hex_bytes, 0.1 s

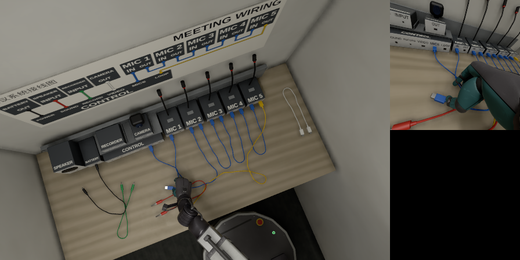R -100 1354 -17, -35 94 3, 15 3 99, 13, tips 15 25 122, 15 70 123, 6 36 87, -9 31 78, -19 32 70. Base. Camera 1404, 0 98 18, 100 0 0

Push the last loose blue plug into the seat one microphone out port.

7F77DC80C8118007BADB1800800800800800800800800800800800800800800800800800800
